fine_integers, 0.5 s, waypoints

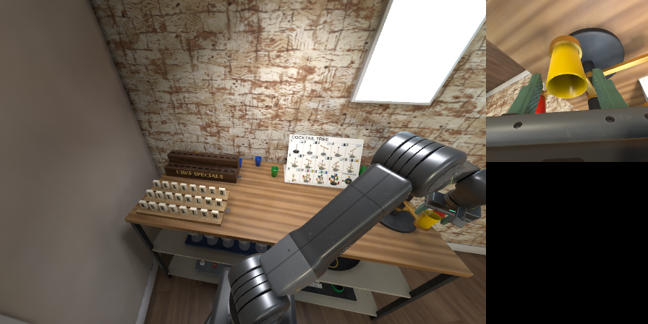R 405 -644 957, 30 -16 -94, 49 87 1, 63. Base. Head 9 36. Camera -82 10 1487, 80 12 -58, 15 -99 0
40506,-64406,95662,7177,27072,-1180,6271,0,0,0,1490,6196

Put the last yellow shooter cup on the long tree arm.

40794,-63336,99666,6801,27134,-1219,6571,2,6,-1,1492,6195
